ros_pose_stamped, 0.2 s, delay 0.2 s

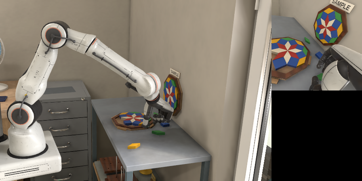R 617 -86 36, -9 19 -98, 90 43 0, 16, tips 24 40 155, 24 93 157, 9 62 105, -14 57 94, -31 55 84. Base. Camera -21 -1311 618, 39 87 -28, 92 -40 3
pose: {position: {x: 0.6167, y: -0.0861, z: 0.0358}, orientation: {x: -0.533, y: -0.840, z: -0.057, w: 0.088}}
gripper: {position: 0.0156}
thumb: {thumb_x: 0.0243, thumb_y: 0.0405, thumb_z: 0.1547}
index: {index_x: 0.0243, index_y: 0.0931, index_z: 0.1569}
middle: {middle_x: 0.0091, middle_y: 0.0617, middle_z: 0.1049}
ring: {ring_x: -0.0138, ring_y: 0.0571, ring_z: 0.0936}
little: {little_x: -0.0306, little_y: 0.0550, little_z: 0.0845}
base: {forward: 0.0000, left: 0.0000, turn_left: 0.000}

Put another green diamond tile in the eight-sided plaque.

pose: {position: {x: 0.6311, y: -0.1101, z: 0.0298}, orientation: {x: -0.488, y: -0.867, z: -0.052, w: 0.087}}
gripper: {position: 0.0153}
thumb: {thumb_x: 0.0243, thumb_y: 0.0405, thumb_z: 0.1549}
index: {index_x: 0.0243, index_y: 0.0932, index_z: 0.1570}
middle: {middle_x: 0.0091, middle_y: 0.0618, middle_z: 0.1051}
ring: {ring_x: -0.0141, ring_y: 0.0571, ring_z: 0.0942}
little: {little_x: -0.0303, little_y: 0.0550, little_z: 0.0845}
base: {forward: 0.0000, left: -0.0001, turn_left: 0.000}
